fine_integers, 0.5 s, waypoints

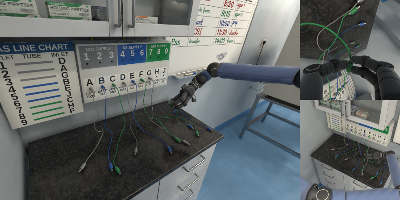R 810 -347 189, 12 85 -52, -81 39 44, 5, tips 0 -15 159, 15 11 160, -15 13 161. Base. Camera 367 320 644, 60 -64 -47, -70 -71 7
80989,-34677,18885,-10093,21182,10999,461,0,-1520,15871,1517,1068,15972,-1517,1314,16072,0,0,0

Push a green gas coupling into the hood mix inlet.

85292,-38294,25936,-971,21563,17628,0,0,353,14649,1517,-416,15143,-1517,-380,15132,5,3,0
